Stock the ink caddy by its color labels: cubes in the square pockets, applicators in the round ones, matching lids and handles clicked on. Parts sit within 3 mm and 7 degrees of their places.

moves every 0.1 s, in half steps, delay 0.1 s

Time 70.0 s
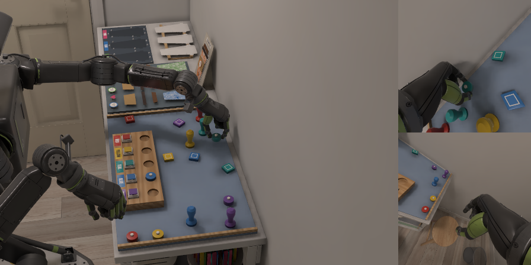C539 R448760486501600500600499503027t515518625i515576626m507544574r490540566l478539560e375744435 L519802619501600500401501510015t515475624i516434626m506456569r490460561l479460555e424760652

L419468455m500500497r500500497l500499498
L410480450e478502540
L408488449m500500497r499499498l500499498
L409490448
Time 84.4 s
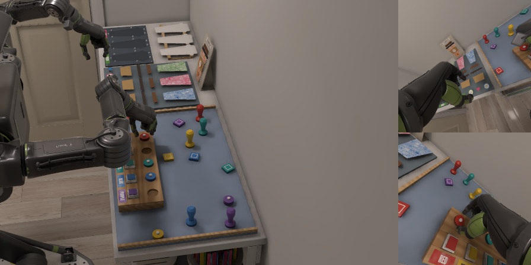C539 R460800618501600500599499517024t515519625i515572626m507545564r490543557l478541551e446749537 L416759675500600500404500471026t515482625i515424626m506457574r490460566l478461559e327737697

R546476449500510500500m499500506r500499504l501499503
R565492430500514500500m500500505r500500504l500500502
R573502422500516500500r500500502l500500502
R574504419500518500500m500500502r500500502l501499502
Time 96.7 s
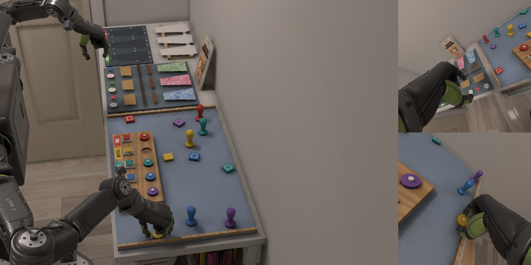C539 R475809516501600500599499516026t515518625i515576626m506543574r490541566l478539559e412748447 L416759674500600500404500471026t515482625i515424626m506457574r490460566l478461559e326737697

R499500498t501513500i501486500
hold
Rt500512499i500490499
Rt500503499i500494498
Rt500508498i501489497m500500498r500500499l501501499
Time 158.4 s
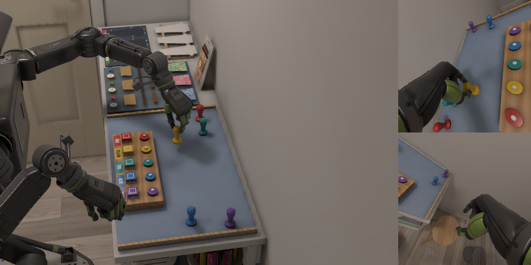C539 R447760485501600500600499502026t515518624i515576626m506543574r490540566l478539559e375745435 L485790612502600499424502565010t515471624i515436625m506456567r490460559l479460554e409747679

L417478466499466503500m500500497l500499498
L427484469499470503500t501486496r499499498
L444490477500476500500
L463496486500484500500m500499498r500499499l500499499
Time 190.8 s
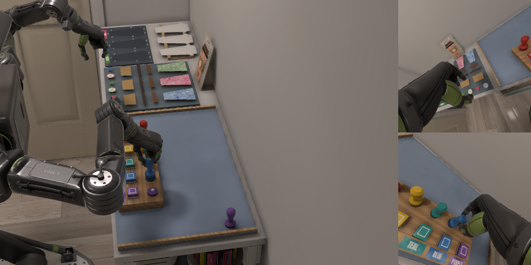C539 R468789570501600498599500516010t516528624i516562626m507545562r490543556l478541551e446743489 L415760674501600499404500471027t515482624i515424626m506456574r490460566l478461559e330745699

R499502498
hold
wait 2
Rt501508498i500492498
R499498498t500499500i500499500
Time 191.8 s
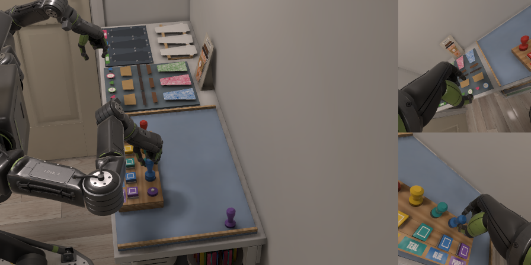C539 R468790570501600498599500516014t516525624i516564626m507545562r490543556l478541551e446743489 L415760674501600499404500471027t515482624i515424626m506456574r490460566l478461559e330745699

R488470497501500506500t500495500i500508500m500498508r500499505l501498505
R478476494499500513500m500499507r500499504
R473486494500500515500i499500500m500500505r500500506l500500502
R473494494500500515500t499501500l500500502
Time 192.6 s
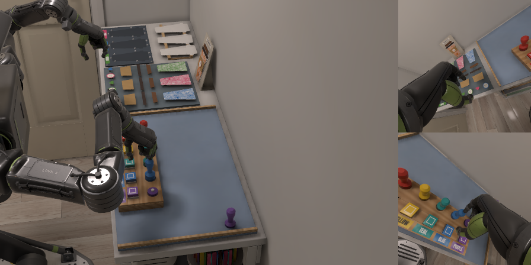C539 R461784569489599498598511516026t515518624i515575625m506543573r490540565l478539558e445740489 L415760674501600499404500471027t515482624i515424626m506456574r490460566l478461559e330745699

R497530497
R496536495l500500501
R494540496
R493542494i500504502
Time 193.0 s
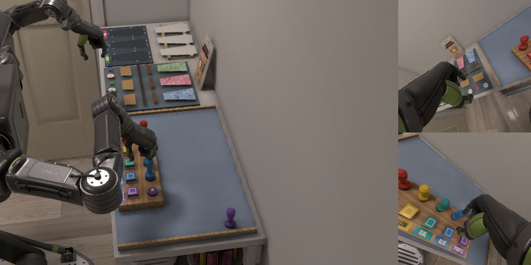C539 R462785569492600500598507516025t515518624i515572624m506543574r490540566l478539559e445741488 L414759674501600499404501471027t515482624i515424626m506456574r490460566l478461559e330745699

R493542494i500505502
Ri500506503
Ri500507503
Ri500508503
R493538494i500509503
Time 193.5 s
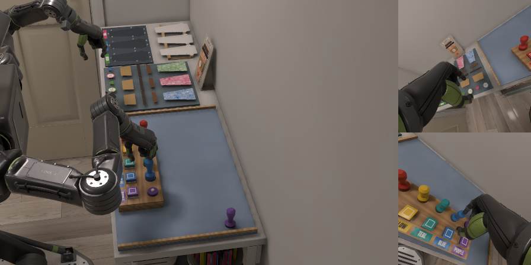C539 R462785569494600501599505516024t515518624i515571624m506543574r490540566l478539559e445742488 L414759674501600499404501471027t515482624i515424626m506456574r490460566l478461559e330745699

R494516496i500509503
R498494495i500509502
R508488492
R519488487
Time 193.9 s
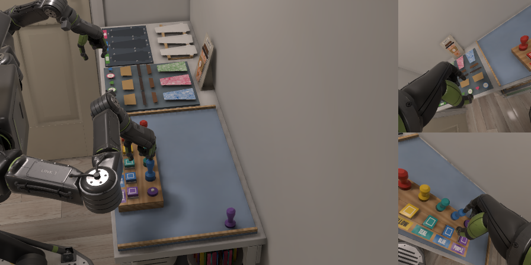C539 R461784569491600499598509516028t515518624i515579627m506543574r490540566l478539559e445741488 L415760674501600499404500471027t515482624i515424626m506456574r490460566l478461559e330745699

R533492477500500500500i500496499
R552498464i500495499
R570506452501500497500i500495499
R581510447500500496500
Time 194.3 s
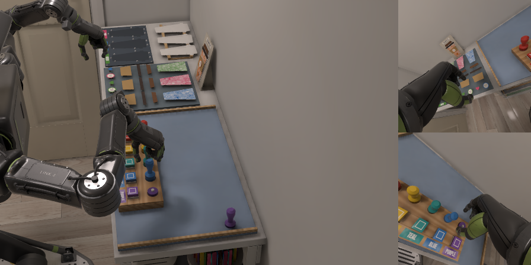C539 R469783564490599498598510516027t515518624i515578626m506543574r490540566l478539559e444740484 L415759674501600499404500471027t515482624i515424626m506456574r490460566l478461559e330745699

R585512445500500496500
R585510445502500495500
R585510445501500493500
R585512445501500493500
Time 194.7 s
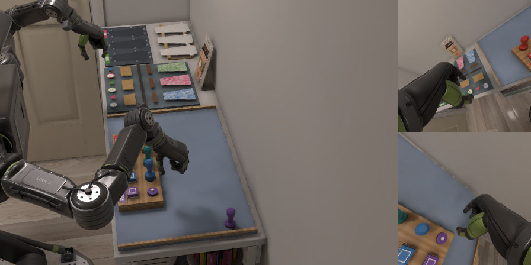C539 R487785553493600499598507516026t515518624i515575626m506543574r490540566l478539559e440743477 L415760674501600499404500471027t515482624i515424626m506456574r490460566l478461559e330745699

R585514445501500493500
R584512443
R585512445500500496500
R581514447501500493500
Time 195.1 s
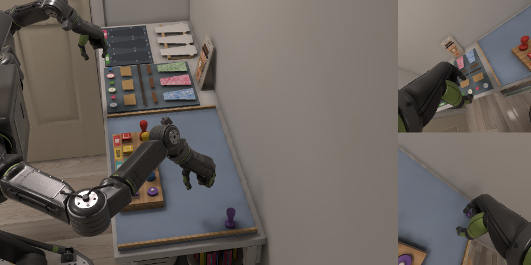C539 R507788541496600499599504516026t515518624i515575626m506543574r490540566l478539559e439745475 L415760674501600499404500471027t515482624i515424626m506456574r490460566l478461559e330745699

R573514453
R561510460500500496500
R543508473500500496500
R525508482
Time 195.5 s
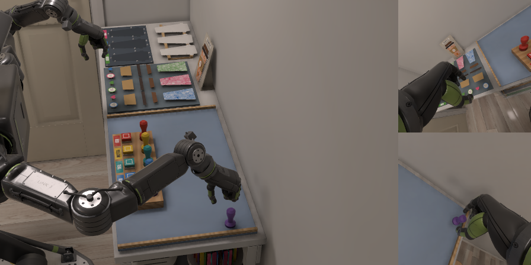C539 R523792530499600499599501517026t515518624i515575626m506543574r490540566l478539559e441747478 L415760674501600499404500471027t515482624i515424626m506456574r490460566l478461559e330745699

R511506491
hold
R499498498
hold
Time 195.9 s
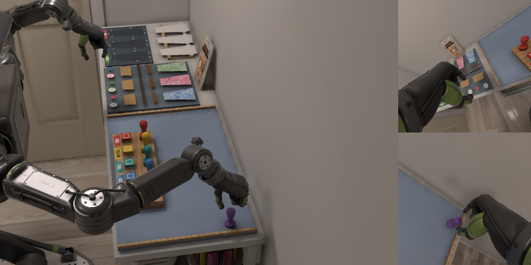C539 R527793528501600499599499517026t515518624i515575626m506543574r490540566l478539559e441748479 L415760674501600499404500471027t515482624i515424626m506456574r490460566l478461559e330745699

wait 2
R497506499501500497500
R497514497503502497500
R497522497
R497524499
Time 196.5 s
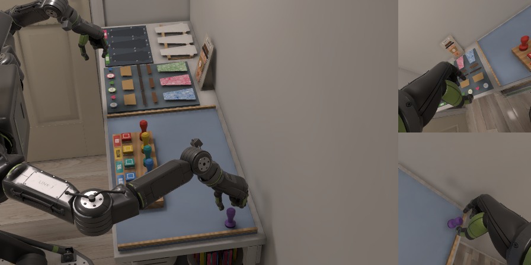C539 R527795528502600500599498516026t515518624i515575626m506543574r490540566l478539559e441749478 L415760674501600499404500471027t515482624i515424626m506456574r490460566l478461559e330745699

R497518499
R499510498
hold
hold
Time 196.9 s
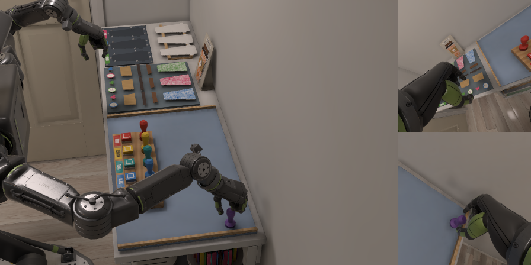C539 R527799528502600500599498516026t515518624i515575626m506543574r490540566l478539559e441751478 L415760674501600499404500471027t515482624i515424626m506456574r490460566l478461559e330745699

hold
Rt500512500i500486500
hold
Rt500512500i500490499
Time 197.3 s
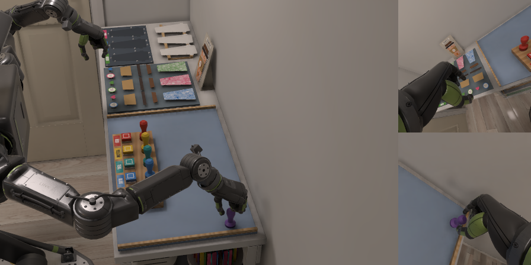C539 R527799528502600500599498516017t515524625i515569626m506543574r490540566l478539559e441751478 L415760674501600499404500471027t515482624i515424626m506456574r490460566l478461559e330745699

Rt501501500i501495499
Rt501505498i502491497m500500498r500500499l500500499
Rt501511496i502485495m500500497r500500497l501500497
Rt501515495i502486495m500500497
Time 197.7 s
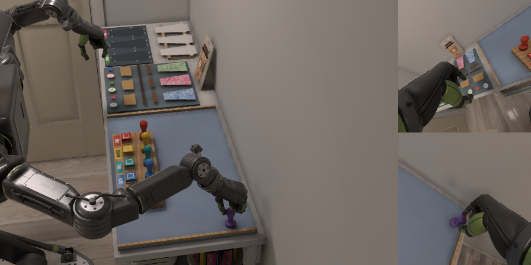C539 R527799528502600500599498516011t515527625i516562625m507543573r490540565l478539559e441751478 L415760674501600499404500471027t515482624i515424626m506456574r490460566l478461559e330745699

Ri502487496m500500497r500500497l501501497
R494494501m500500497r500500497l501501498
R488488503m500500497l501501498
R474482509i502486496m500500497r500500497l500500498
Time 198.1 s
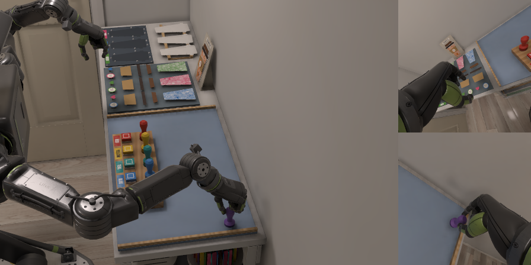C539 R526799528502600500599498516010t515528624i516562625m507544569r490540561l479540555e440751478 L415760674501600499404500471027t515482624i515424626m506456574r490460566l478461559e330745699

R453478518
R433478527t502513497m500500497r500501497l500500498
R420478533
R414478538m500500497r500501498l500501498
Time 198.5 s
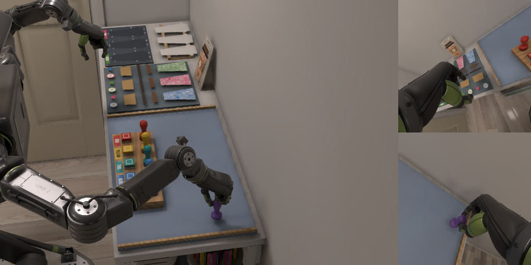C539 R515795533503600500599497516010t515528624i516562626m507544566r490541558l479540553e438749473 L415760674501600499404500471027t515482624i515424626m506456574r490460566l478461559e330745699

R412478539499498503500
R411478537t502514496m500501498r499501499l500501499
R410478539e498482496
R410478539
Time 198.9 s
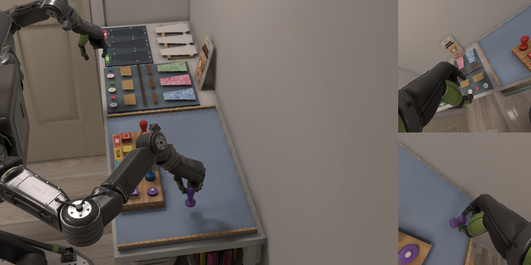C539 R496790542502600500599498516010t515528624i516562625m507544563r490542557l478541551e436747469 L415760674501600499404500471027t515482624i515424626m506456574r490460566l478461559e330745699

R412480539r500501499l500501500
R418482536
R427486532
R443492525
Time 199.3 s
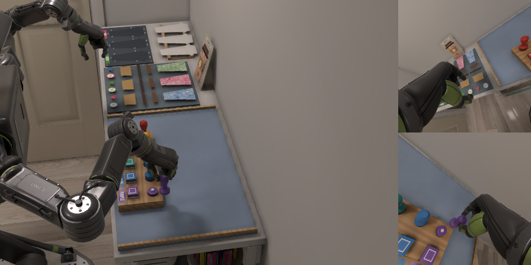C539 R477786550502600500599498516010t515528624i516562626m507545563r490543556l478542551e436744470 L415759674501600499404500471027t515482624i515424626m506456574r490460566l478461559e330745699

R463498514499500503500
R479500507
R491500504501500502500
hold
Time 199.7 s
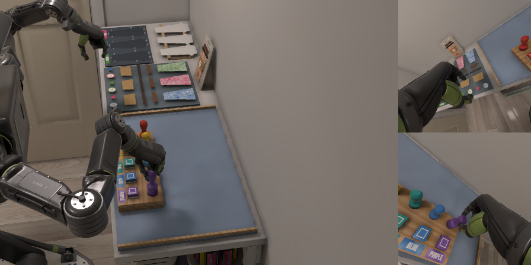C539 R470786553501600500599499516010t515528624i516562626m507545563r490543556l478542551e438744473 L415760674501600499404500471027t515482624i515424626m506456574r490460566l478461559e330745699

hold
R499498498
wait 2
R498504496499500498500
R498510496498500496500
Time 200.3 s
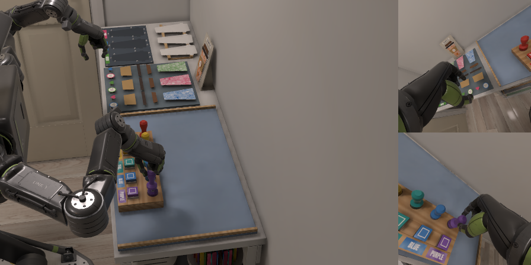C539 R470786554501600500599499516010t515528624i516562626m507545563r490543556l478542551e438744473 L415760674501600499404500471027t515482624i515424626m506456574r490460566l478461559e330745699

R500512496
R500510496
R499508498
R499508498
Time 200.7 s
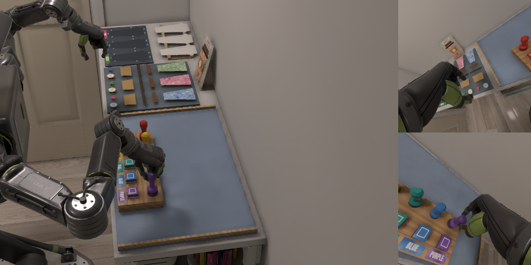C539 R470789553502600499599498516010t515528624i516562626m507545563r490543556l478542551e438745473 L415760674501600499404500471027t515482624i515424626m506456574r490460566l478461559e330745699

R499506498
hold
hold
hold
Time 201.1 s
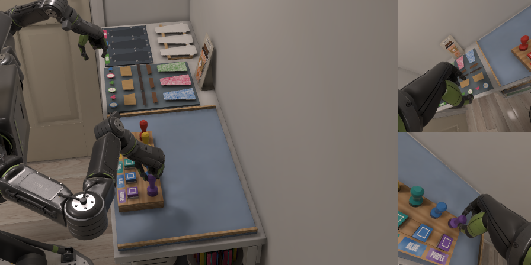C539 R470790553502600499599498516011t515528624i516562626m507545563r490543556l478542551e438746473 L415760674501600499404500471027t515482624i515424626m506456574r490460566l478461559e330745699

hold
Rt501507498i501493498
Rt500499500i500499500
R499498498t500498500i500502500
R499496498t500496500i500504500
R499482498t500490500i500513499m500500502r500499502l500499501
R497470499m500500506r500497503l501498505
R488470497501500506500t500496500r500498506l500499503
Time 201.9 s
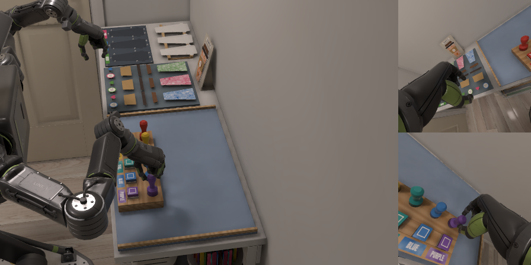C539 R470788553502600499599498516019t515522624i516568625m507545563r490542556l478542551e438745473 L415760674501600499404500471027t515482624i515424626m506456574r490460566l478461559e330745699

R478478494499500513500i499502500m499500506r500499504l501499505
R474486492499500518500m499499505l501499504
R475492493499500518500m500499505r500500502
R483502496r500500502l500499502
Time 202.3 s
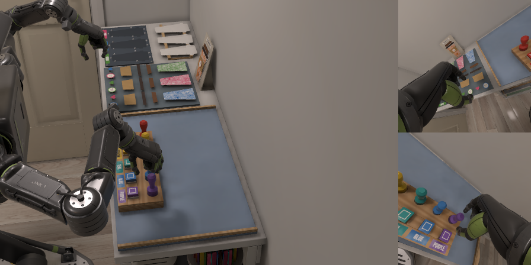C539 R466784553494600499598506516027t515518624i515576625m506544571r490540562l479540557e438742472 L415760674501600499404500471027t515482624i515424626m506456574r490460566l478461559e330745699

R493508499r500500502
R497516499r500500502l500500501
R498522496r500500502
R496530495499500503500i500501501
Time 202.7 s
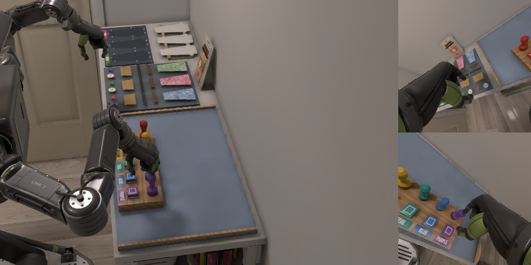C539 R464784553491600499598509516026t515518624i515574625m507543574r490540564l478539559e438742472 L415759674501600499404500471027t515482624i515424626m506456574r490460566l478461559e330745699

R496536495
R496542495i500503502
R495544493
Ri500505502
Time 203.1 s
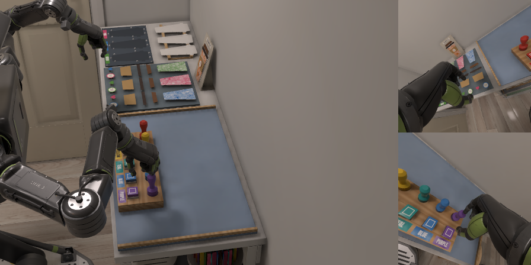C539 R464785553494600501599506516024t515518624i515572624m507543574r490540566l479539559e437743472 L414759674501600499404501471027t515482624i515424626m506456574r490460566l478461559e330745699

R493544494i500507502
Ri501508502
Ri501509503
R492540492
